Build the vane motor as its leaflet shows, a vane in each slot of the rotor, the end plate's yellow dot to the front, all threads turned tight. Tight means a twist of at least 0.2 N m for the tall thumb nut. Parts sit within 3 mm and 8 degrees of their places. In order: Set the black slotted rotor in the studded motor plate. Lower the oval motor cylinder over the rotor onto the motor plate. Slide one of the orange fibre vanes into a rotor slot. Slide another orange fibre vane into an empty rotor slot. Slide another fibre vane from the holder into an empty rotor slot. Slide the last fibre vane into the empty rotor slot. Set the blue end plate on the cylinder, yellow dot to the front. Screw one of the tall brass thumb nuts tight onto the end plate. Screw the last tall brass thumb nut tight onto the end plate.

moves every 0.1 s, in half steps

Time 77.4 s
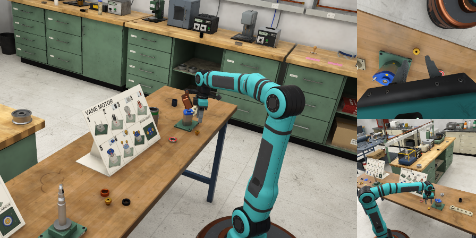C527 R549710671500600500509500400044

R502576498
R500558498
R500536498
R502516496
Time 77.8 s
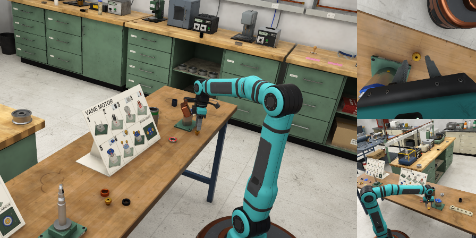C527 R549721670500600500508500400044

hold
hold
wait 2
R500502498
R500510500
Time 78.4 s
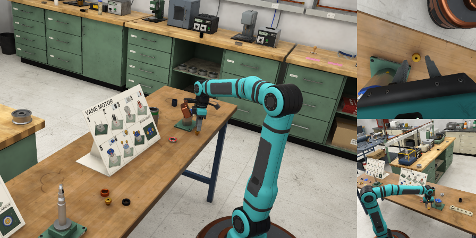C527 R549721670500600500508500400044

R500524500
R500532500
R502532498
R502522498
